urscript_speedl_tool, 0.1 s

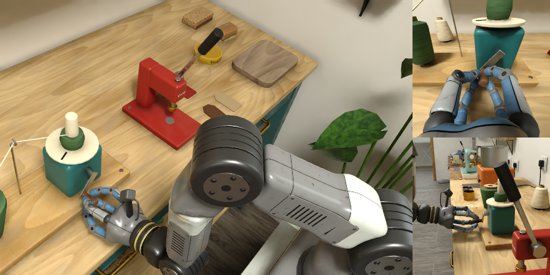R -86 705 478, -79 21 58, 53 70 48, 17, tips 0 -12 123, 16 0 124, 0 18 125, -13 0 123. Camera 1618, 14 70 70, 98 -20 0

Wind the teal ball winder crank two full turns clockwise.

speedl(in_tool([0.023, -0.089, -0.008, 0.00, 0.00, 0.00]), a=5)
rq_move(252)
set_thumb([0.000, 0.000, 0.000])
set_index([0.000, 0.000, 0.000])
set_middle([0.010, -0.008, -0.006])
set_ring([0.000, 0.000, 0.000])
